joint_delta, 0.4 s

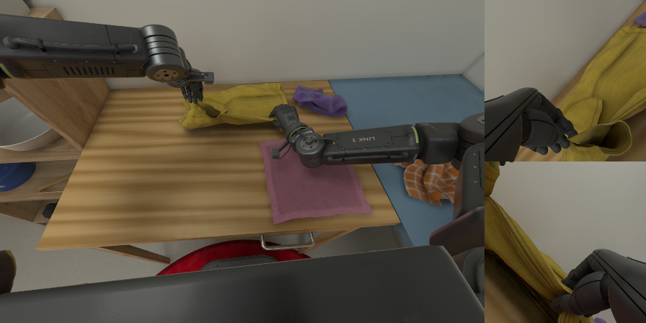R joints 80 54 -114 119 -26 -58 113, 560 -151 825, 66 15 -73, 72 16 68, 0, tips 12 32 106, 18 43 106, 2 44 107, -10 38 102, -24 40 92. L joints 113 31 -115 105 69 -57 74, 564 72 912, 0 -1 -100, -99 16 0, 0, tips 11 -54 97, 18 -36 103, 3 -35 102, -11 -38 103, -23 -40 92. Torso joints 605. Base. Head -6 57. Camera 123 -8 1265, 54 -5 -84, -10 -100 0

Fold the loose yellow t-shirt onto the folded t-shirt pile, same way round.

R563494483512621509453500t506543473i497477488m502484491r500501500l500500500 L494492502472509503486500t506482487i497516490m501505497r500500500l500500500 B500500500 E500499
